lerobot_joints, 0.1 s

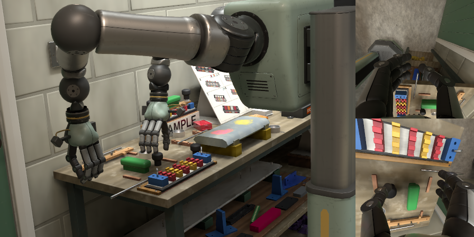R joints 93 16 -105 98 -63 6 70, 478 32 89, -6 22 -97, -21 95 23, 101, tips 0 -61 146, 23 58 147, 0 58 147, -23 56 147. L joints 120 66 -133 116 -71 4 -43, 443 379 119, 0 -1 -100, 100 1 0, 16, tips 0 18 145, 23 -16 147, 0 -16 147, -23 -16 146. Torso joints 787. Base. Camera -563 1248 585, 60 -76 -25, -80 -60 -6
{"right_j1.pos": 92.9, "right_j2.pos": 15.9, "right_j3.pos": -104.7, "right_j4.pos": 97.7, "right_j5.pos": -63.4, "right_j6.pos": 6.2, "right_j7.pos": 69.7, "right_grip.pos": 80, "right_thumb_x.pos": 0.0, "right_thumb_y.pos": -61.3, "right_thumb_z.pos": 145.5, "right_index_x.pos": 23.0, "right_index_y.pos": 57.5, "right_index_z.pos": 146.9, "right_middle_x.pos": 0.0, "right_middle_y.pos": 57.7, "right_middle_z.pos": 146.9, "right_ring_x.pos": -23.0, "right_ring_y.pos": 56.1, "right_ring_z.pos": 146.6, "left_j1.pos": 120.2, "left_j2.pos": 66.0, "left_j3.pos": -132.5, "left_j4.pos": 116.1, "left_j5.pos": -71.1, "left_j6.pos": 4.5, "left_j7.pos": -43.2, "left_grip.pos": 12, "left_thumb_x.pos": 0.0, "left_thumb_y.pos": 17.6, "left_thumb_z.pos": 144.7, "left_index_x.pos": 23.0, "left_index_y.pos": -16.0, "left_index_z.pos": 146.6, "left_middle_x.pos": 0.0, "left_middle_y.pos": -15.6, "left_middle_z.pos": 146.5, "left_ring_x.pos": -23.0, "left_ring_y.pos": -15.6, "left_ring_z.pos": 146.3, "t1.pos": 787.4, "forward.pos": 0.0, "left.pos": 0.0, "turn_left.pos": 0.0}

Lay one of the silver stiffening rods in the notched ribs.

{"right_j1.pos": 95.0, "right_j2.pos": 18.5, "right_j3.pos": -107.2, "right_j4.pos": 96.5, "right_j5.pos": -64.4, "right_j6.pos": 10.5, "right_j7.pos": 58.9, "right_grip.pos": 68, "right_thumb_x.pos": 0.0, "right_thumb_y.pos": -55.3, "right_thumb_z.pos": 145.5, "right_index_x.pos": 23.0, "right_index_y.pos": 46.5, "right_index_z.pos": 146.9, "right_middle_x.pos": 0.0, "right_middle_y.pos": 46.7, "right_middle_z.pos": 146.9, "right_ring_x.pos": -23.0, "right_ring_y.pos": 45.1, "right_ring_z.pos": 146.6, "left_j1.pos": 116.2, "left_j2.pos": 63.9, "left_j3.pos": -129.3, "left_j4.pos": 116.6, "left_j5.pos": -70.6, "left_j6.pos": 3.3, "left_j7.pos": -40.2, "left_grip.pos": 12, "left_thumb_x.pos": 0.0, "left_thumb_y.pos": 17.5, "left_thumb_z.pos": 144.8, "left_index_x.pos": 23.0, "left_index_y.pos": -16.3, "left_index_z.pos": 146.7, "left_middle_x.pos": 0.0, "left_middle_y.pos": -16.0, "left_middle_z.pos": 146.6, "left_ring_x.pos": -23.0, "left_ring_y.pos": -16.0, "left_ring_z.pos": 146.4, "t1.pos": 786.0, "forward.pos": 0.0, "left.pos": -0.1, "turn_left.pos": 0.0}
